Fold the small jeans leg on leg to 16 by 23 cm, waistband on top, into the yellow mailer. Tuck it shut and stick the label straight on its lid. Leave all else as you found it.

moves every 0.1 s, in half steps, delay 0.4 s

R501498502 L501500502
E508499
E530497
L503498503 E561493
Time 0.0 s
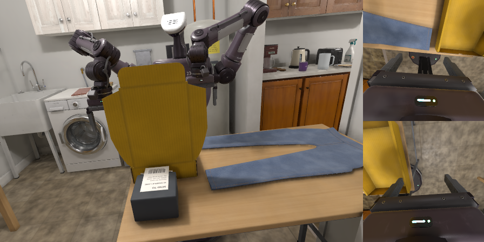C521 R419570431500600500400500490110e383488496 L509564464500600500400500490110e577473501

R503498503 E594490
E621487
E639485
E646484
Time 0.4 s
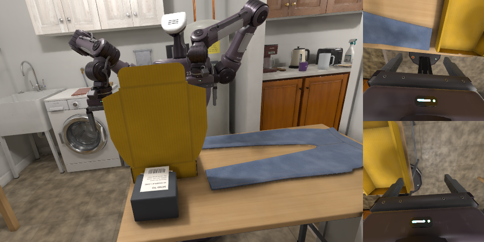C521 R419570431500600500400500490110e383488496 L509564463500600500400500490110e577473501

E641485
E624487
E596490
E561493
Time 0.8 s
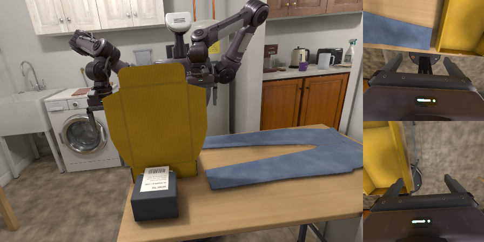C521 R419570431500600500400500490110e383488496 L510564464500600500400500490110e577473501

hold
hold
hold
hold
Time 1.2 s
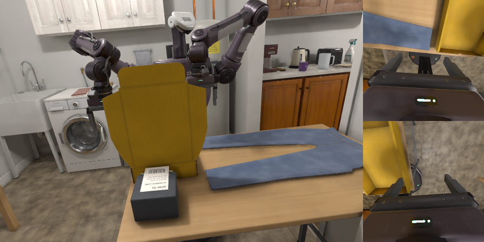C521 R419570431500600500400500490110e383488496 L510564464500600500400500490110e577473501

hold
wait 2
E490496
E465486
E431472
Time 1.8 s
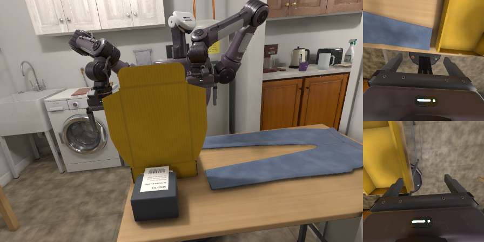C521 R419570431500600500400500490110e383488496 L510564464500600500400500490110e577473501

E399459
E376450
E367446
E372448
E392456
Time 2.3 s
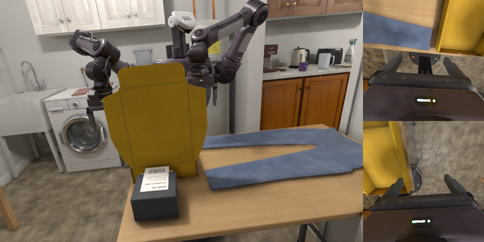C521 R419570431500600500400500490110e383488496 L510564464500600500400500490110e577473501

E424469
hold
hold
hold
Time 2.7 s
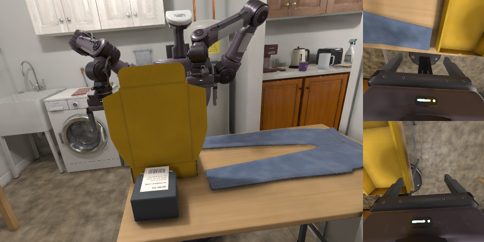C521 R419570431500600500400500490110e383488496 L510564464500600500400500490110e577473501

hold
hold
hold
hold
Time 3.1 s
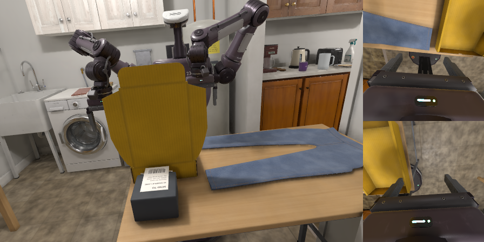C521 R419570431500600500400500490110e383488496 L510564464500600500400500490110e577473501

L500498502
R502492502e502492496 L500492502e498494498
R502482502e502484496 L502484502e500484498
R500474502e502474496 L502476502e500476498
R500468504e502468498 L502470504e500470498
R502462504e502462498 L502462504e500464498
R502454502e504458498 L502454502e500460500
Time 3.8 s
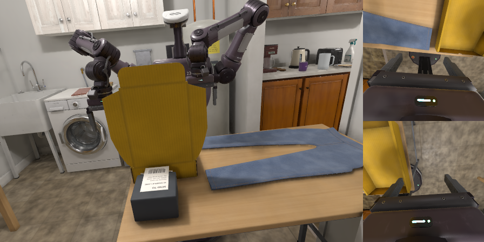C521 R419569431500600500400500490110e383488496 L509564464500600500400500490110e577473501

R502446502e506456499 L500448502e498458504
R502452502e504458498 L500454502e498460502
R500460502e502460496 L502460502e498460498
R500462502e502460496 L502462502e500460496
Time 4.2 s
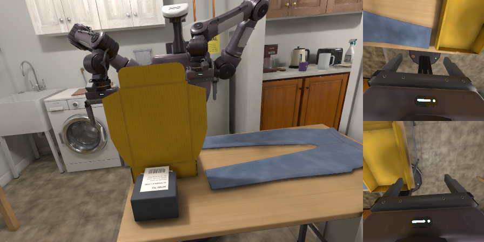C521 R419563431500600500400500490110e383481496 L510557464500600500400500490110e577466501

R502460502e502458496 L502460502e500460496
R502458504e502458496 L502460504e500460498
R502456504e502458498 L502458504e500460500
R502458502e502460498 L502460504e498460498
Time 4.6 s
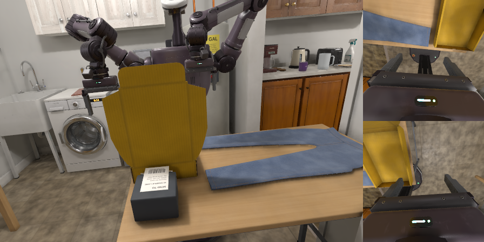C521 R419552431500600500400500490110e383472496 L509547464500600500400500490110e577457502

R500458502e502458496 L500458502e498460498
R500458502e502458496 L500460502e498460496
R502460502e502460496 L502460502e500460496
R502458504e502458496 L502458502e500460498
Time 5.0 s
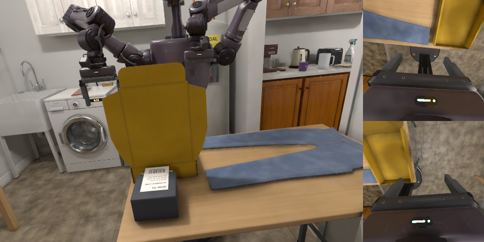C521 R419543431500600500400500490110e383463497 L510538464500600500400500490110e577448502

R502458504e502458498 L502458502e498460498
R502460504e502460496 L502460504e498460498
R502458502e502458496 L502460504e498460500
R500458502e502458496 L502460502e500460498
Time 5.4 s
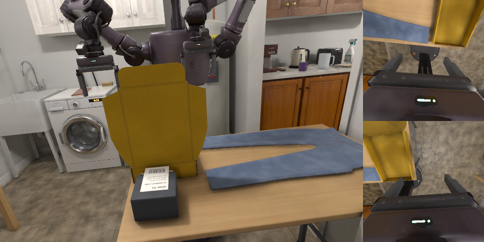C521 R419535431500600500400500490110e383454496 L509529464500600500400500490110e577440502

R500456502e502458498 L502458502e500460498
R502460504e502460496 L502460504e500460498
R502460504e502458496 L500460504e498460498
R502458504e502458496 L500460502e498460496
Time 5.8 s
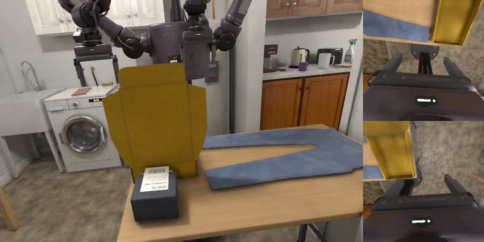C521 R419526431500600500400500490110e383445496 L509520464500600500400500490110e577431502

R502458502e502458496 L502460502e498460496
R502458502e504458496 L502458504e500460498
R502458502e504458496 L502458504e500460500
R502458504e502460496 L502460504e498460498
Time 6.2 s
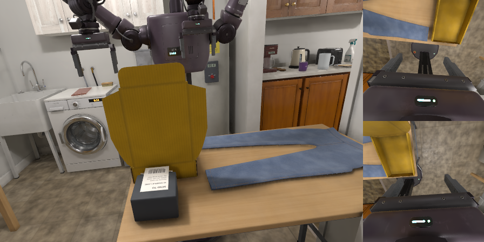C521 R419517431500600500400500490110e383436497 L509511464500600500400500490110e577422502

R502458504e502460496 L502460502e498460496
R502460504e502460496 L502460502e498460496
R502462502e502460496 L502462504e500460496
R502466502e501460494 L502466504e499460494
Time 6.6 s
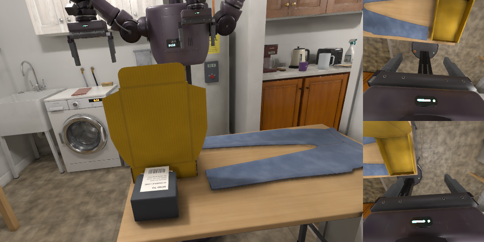C521 R419508431500600500400500490110e383427497 L509502464500600500400500490110e577413502

R502472504e499466494 L502474502e497464492
R502480504e500476496 L502482502e497476494
R502488502 L502490504e500490498
hold
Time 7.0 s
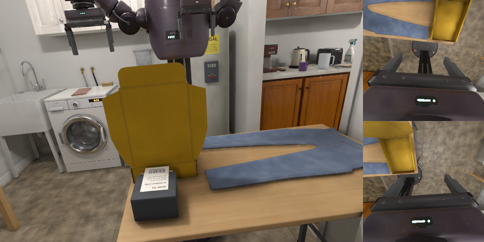C521 R419499431500600500400500490110e383418496 L509493464500600500400500490110e577404502

R502496504
hold
hold
hold
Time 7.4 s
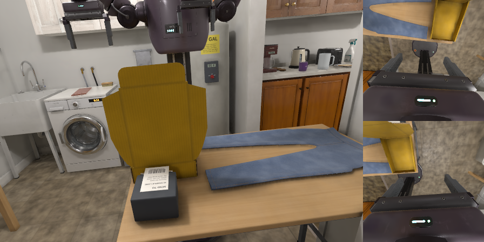C521 R419495431500600500400500491110e383413496 L509490463500600500400500490110e577398501

B498503500
B494511500
B487522500
B480533500
B474542500
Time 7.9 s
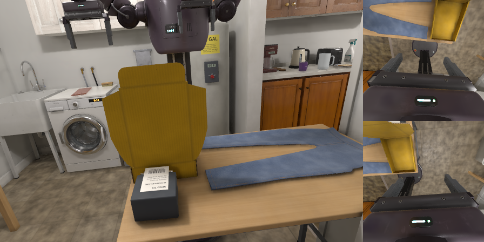C521 R419495431500600500400500490110e383413496 L509489464500600500400500490110e577399501

B471549500
B469552500
B468552500
B470550500
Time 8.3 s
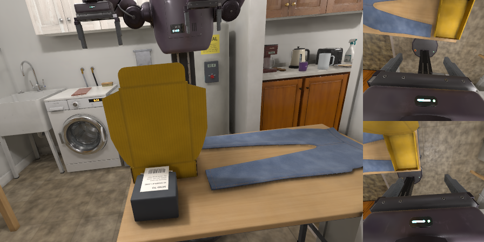C521 R429495438501600501400501490110e391413502 L519490470500600500400500490110e586399508

B473545500
B478537500
B483528500
B490517500
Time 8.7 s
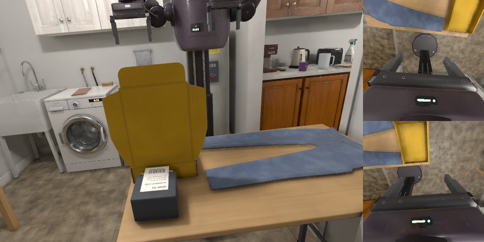C521 R452495455500600500400500490110e412413518 L542489488500600500400500490110e606399523

B496506500
hold
hold
hold
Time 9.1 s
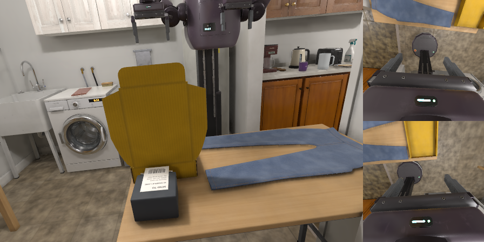C521 R467494466500600500400500490110e428413529 L557489498500600500400500490110e622399534

hold
hold
hold
hold
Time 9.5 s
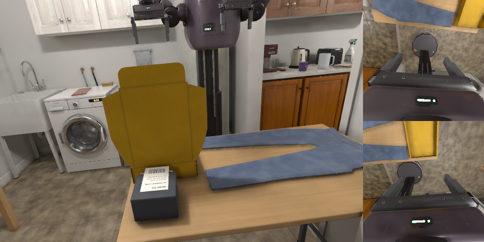C521 R465496465500600501400500491110e429413530 L555490497500600500400500490110e623398535

hold
hold
hold
R502500504
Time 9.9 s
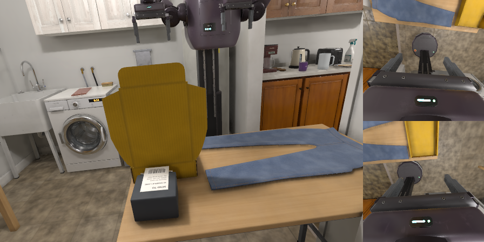C521 R466495466500600500400500490110e429413531 L557489499500600500400500490110e624399536

R502504504498500498500
R502510500498498496500
R499518494497498494500
R497526490495498491500
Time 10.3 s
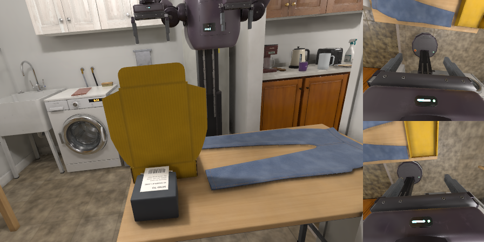C521 R465495465500600500400500490110e429413531 L556489498500600500400500490110e623398535

R497532488495498489500
R498538486492498487500
R500546486492498487500
R505550487490498485500
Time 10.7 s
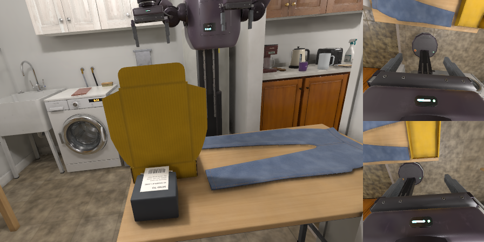C521 R465498464504600498401504489110e427415531 L556489498500600500400500490110e623398536

R508556485490500481500
R510562485488502479500
R515568486488504479500
R519572488486504479500
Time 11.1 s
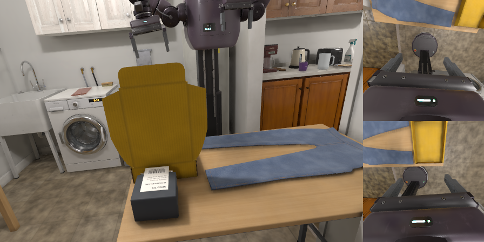C521 R465508460514599494402513487110e421423531 L556489498500600500400500490110e623399535

R525576491486508479500
R531576492485510478500
R538576496485512478500
R542576499485516478500
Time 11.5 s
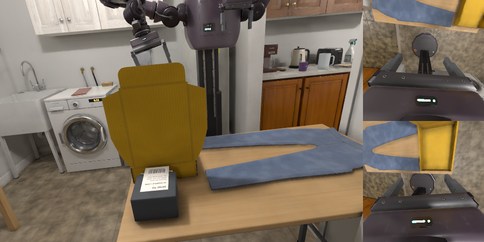C521 R467523457529594485405528487110e414438532 L556489498500600500400500490110e623399536

R549576505487520477500
R553574508490522479500
R559564505488526479500
R564532475477532478500
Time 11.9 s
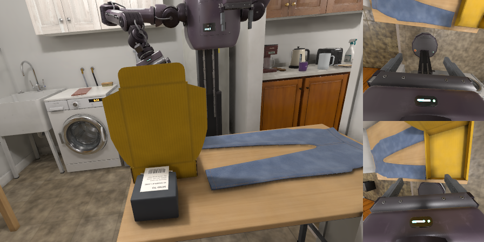C521 R474540455543586472410542491110e408457536 L556489498500600500400500490110e624399536

R555484437466544480500e528598531
R539446415460556480500e535592524
R517432420466564480500e543588521
R497432440475568477500e549586521
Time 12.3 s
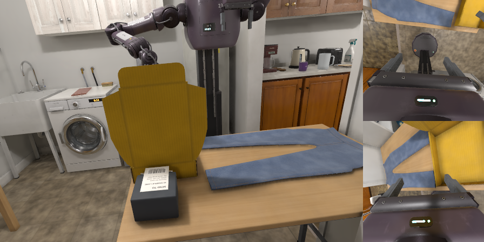C521 R486556454550575456417556502110e409479542 L556489498500600500400500490110e623399536

R482442464487570473500e554582518
R474458485499568472500e560578513
R468488504513564472500e568574510
R466534520528556481500e573570506
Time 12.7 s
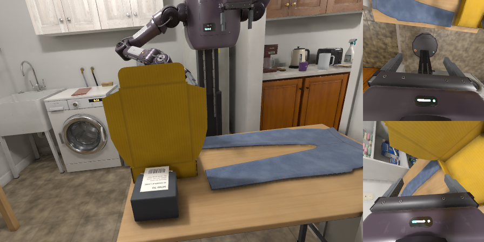C521 R493545437532552421432571519110e416500548 L556489498500600500400500490110e623398536

R469572530540544494500e574562500
R482590538548534499500e574554494
R501588548552526496500e573546490
R518578556552518494500e571538490
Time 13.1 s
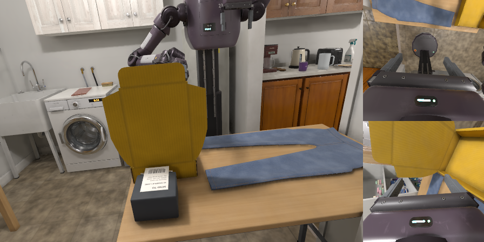C521 R487541435500553415465579550110e429517552 L556489498500600500400500490110e623398536

R531566561549512492500e567532490
R541554562545508491500e565528491
R547542559543506489500e561524489
R549532557539504490500e557518490
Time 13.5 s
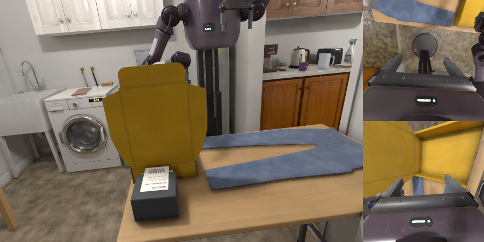C521 R485560444485580442482555581110e446529552 L556489498500600500400500490110e623398535

R550524551535500488500e551514490
R545516543529498489500
R539510538523498491500
R532504531519498492500
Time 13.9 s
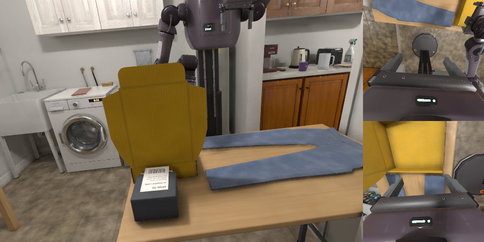C521 R494571457490596474491526596110e460535551 L556489498500600500400500490110e623399535

R525502523515500494500
R516500516510500497500
hold
hold
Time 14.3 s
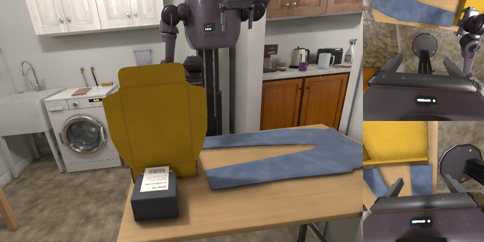C521 R504575466497600494491506599110e469537549 L556489498500600500400500490110e623399536

R500498502
hold
hold
hold
hold
